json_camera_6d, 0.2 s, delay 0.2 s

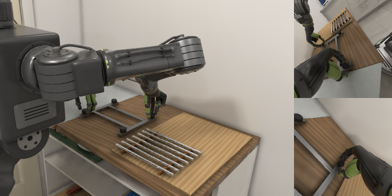R 19 64 1161, -4 93 35, 43 -31 85, 34, tips 15 23 125, 24 72 126, 6 71 125, -10 41 64, -21 39 57. L -266 44 1179, -4 93 37, -86 -22 45, 33, tips 15 -23 124, 23 -70 125, 6 -71 125, -10 -41 65, -22 -40 58. Base. Camera 524, 4 -93 -37
{"right": {"position": [0.019, 0.064, 1.161], "rotation": [-0.904, -0.181, 0.387, 0.426, -0.306, 0.852], "gripper": 0.034, "thumb": [0.015, 0.023, 0.125], "index": [0.024, 0.072, 0.126], "middle": [0.006, 0.071, 0.125], "ring": [-0.010, 0.041, 0.064], "little": [-0.021, 0.039, 0.057]}, "left": {"position": [-0.266, 0.044, 1.179], "rotation": [-0.503, 0.300, -0.811, -0.864, -0.219, 0.454], "gripper": 0.033, "thumb": [0.015, -0.023, 0.124], "index": [0.023, -0.070, 0.125], "middle": [0.006, -0.071, 0.125], "ring": [-0.010, -0.041, 0.065], "little": [-0.022, -0.040, 0.058]}, "base": [0.000, 0.000, 0.000]}

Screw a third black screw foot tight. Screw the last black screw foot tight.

{"right": {"position": [0.021, 0.064, 1.162], "rotation": [-0.997, -0.011, -0.076, -0.067, -0.364, 0.929], "gripper": 0.034, "thumb": [0.015, 0.023, 0.125], "index": [0.024, 0.071, 0.126], "middle": [0.006, 0.071, 0.125], "ring": [-0.010, 0.040, 0.066], "little": [-0.021, 0.039, 0.059]}, "left": {"position": [-0.266, 0.045, 1.178], "rotation": [-0.151, 0.357, -0.922, -0.988, -0.091, 0.126], "gripper": 0.033, "thumb": [0.015, -0.022, 0.124], "index": [0.023, -0.070, 0.125], "middle": [0.006, -0.071, 0.125], "ring": [-0.010, -0.040, 0.066], "little": [-0.021, -0.039, 0.059]}, "base": [0.000, 0.000, 0.000]}
